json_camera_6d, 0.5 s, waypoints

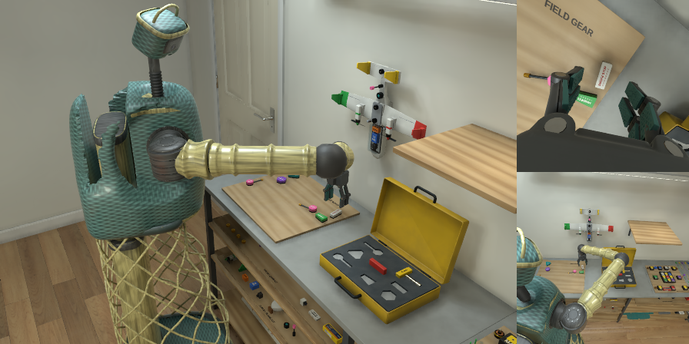R 339 120 2112, 2 89 46, 68 32 -66, 71. Base. Camera 1188, -2 -89 -46
{"arm": {"position": [0.339, 0.120, 2.112], "rotation": [0.732, -0.327, 0.597, 0.681, 0.323, -0.657], "gripper": 0.071}, "base": [0.000, 0.000, 0.000]}

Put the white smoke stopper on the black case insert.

{"arm": {"position": [0.341, 0.162, 2.136], "rotation": [0.742, -0.323, 0.588, 0.670, 0.329, -0.666], "gripper": 0.034}, "base": [0.000, 0.000, 0.000]}
